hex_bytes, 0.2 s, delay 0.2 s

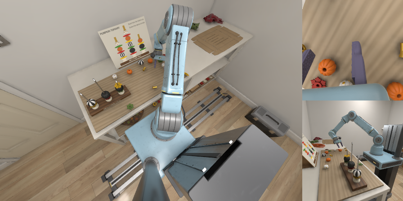R 36 588 613, -14 84 -53, -97 -1 24, 66. Camera 702, 0 89 46, 100 0 0

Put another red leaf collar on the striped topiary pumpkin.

6B36467788707FA748142
